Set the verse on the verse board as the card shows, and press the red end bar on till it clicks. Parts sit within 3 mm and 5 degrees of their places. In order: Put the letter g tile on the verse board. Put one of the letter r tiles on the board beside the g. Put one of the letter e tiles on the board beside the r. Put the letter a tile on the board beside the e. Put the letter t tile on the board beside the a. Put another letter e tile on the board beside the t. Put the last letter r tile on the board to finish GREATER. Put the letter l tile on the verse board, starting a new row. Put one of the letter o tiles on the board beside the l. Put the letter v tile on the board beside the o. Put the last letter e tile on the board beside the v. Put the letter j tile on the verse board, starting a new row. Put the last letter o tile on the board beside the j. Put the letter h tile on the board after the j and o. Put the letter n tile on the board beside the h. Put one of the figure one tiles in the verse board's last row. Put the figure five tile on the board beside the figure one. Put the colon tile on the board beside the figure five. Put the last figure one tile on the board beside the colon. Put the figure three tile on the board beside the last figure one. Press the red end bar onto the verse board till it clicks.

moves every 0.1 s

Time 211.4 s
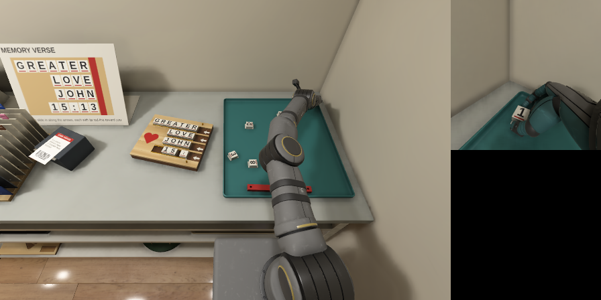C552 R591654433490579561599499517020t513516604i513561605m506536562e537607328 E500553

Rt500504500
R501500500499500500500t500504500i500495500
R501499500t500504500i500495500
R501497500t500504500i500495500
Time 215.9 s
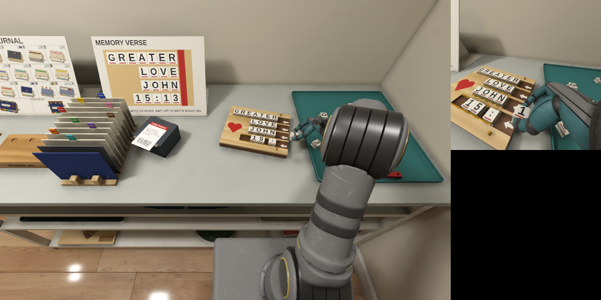C553 R562641371438578502523515596012t513521604i513555605m506537553e547558294 E500553

B495530500
B496520500
hold
hold
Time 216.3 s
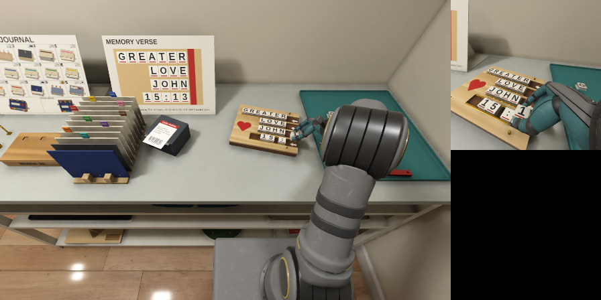C552 R560637374438578503523515596012t513521604i513555605m506537553e545554297 E500553

R502500501500500501500
hold
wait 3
R501500499
R502501499
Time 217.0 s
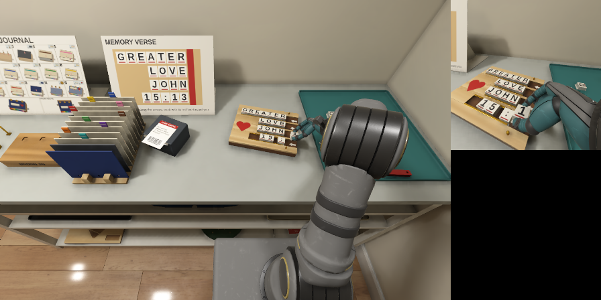C553 R559641376437578503523515596012t513521604i513555605m506537553e544558299 E500553

R502502499
R501506500
R500509501
R500510502
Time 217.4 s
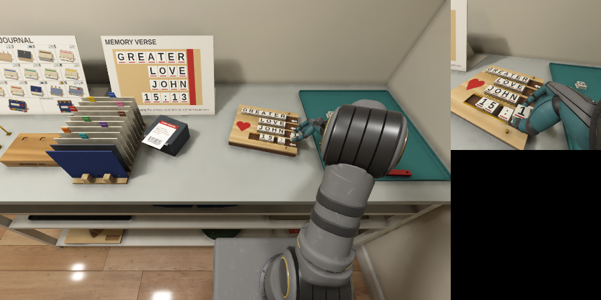C552 R560643376437578503523515596012t513521604i513555605m506537553e545558300 E500553

R500507502
hold
hold
hold
